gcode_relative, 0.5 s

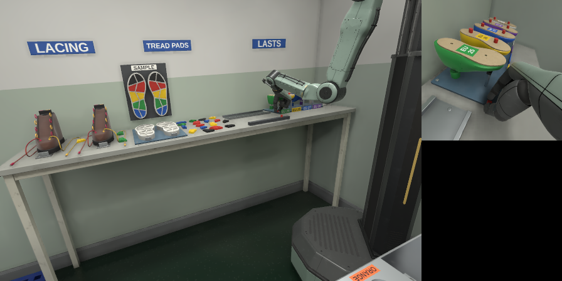R 426 -384 848, 26 -23 -94, -72 -69 -4, 2, tips 19 40 149, 22 70 149, 8 53 84, -13 49 74. Base. Camera 292 1085 1111, 38 -87 -31, -92 -38 -7

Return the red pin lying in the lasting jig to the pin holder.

G91 G1 X0.9 Y0.8 Z-0.9 A-0.5 B5.6 C0.0 S6.4
M100 (index) -0.1 1.3 -0.3
